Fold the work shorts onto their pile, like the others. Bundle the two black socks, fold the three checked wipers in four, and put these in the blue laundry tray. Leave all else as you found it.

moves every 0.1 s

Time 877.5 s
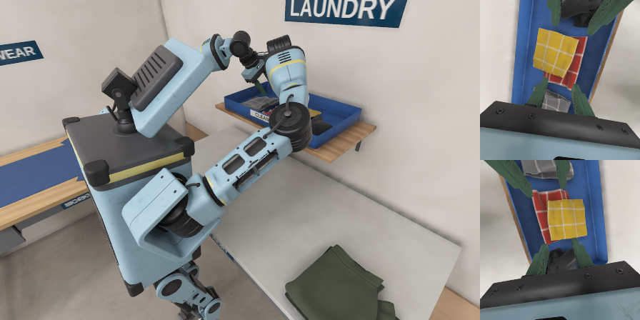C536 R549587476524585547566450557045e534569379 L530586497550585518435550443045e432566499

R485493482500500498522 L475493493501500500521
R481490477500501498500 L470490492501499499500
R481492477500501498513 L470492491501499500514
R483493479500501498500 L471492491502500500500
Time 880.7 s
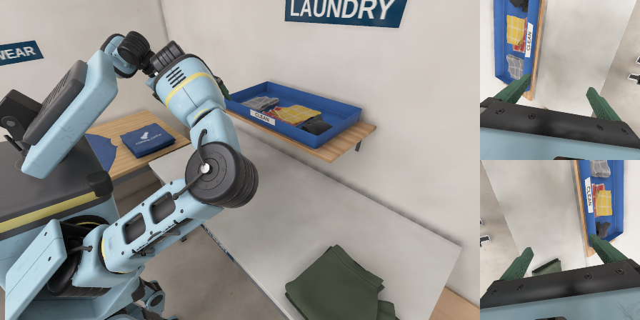C536 R486576415533582546563444554110e497560325 L454575453551582525437556446109e366559477

hold
L497498497
hold
hold
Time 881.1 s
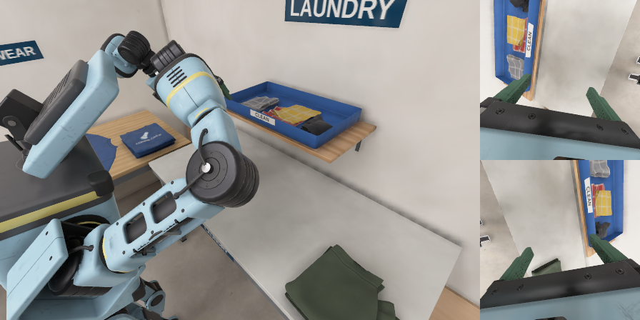C536 R486576415534582547562444554110e497560325 L453574453551582525437556446109e366559477

hold
hold
hold
hold
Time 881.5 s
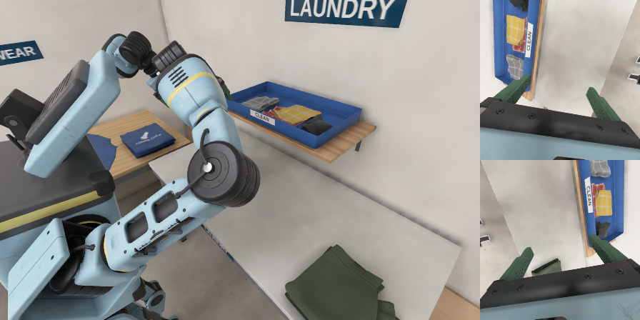C536 R486576415533582546563444554110e497560325 L454575453551582525437556446109e366559477

hold
hold
hold
hold
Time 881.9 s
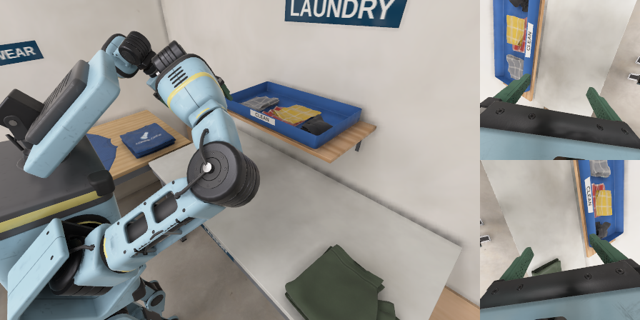C536 R486576415533582546563444554110e497560325 L454575453551582525437556446109e366559477

R500500500
hold
hold
hold
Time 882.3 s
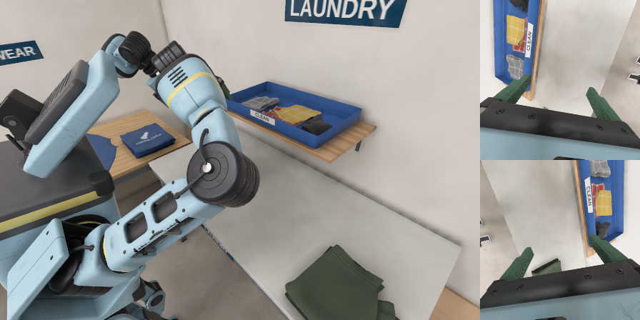C536 R486576415533582546563444554110e497560325 L454575453551582525437556446109e366559477

hold
hold
hold
hold
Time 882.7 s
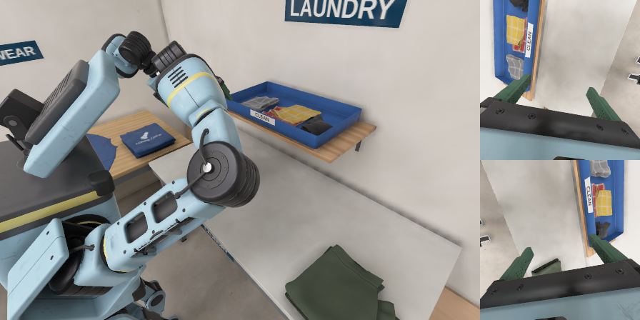C536 R486576415533582546563444554110e497560325 L454575453551582525437556446109e366559477

done
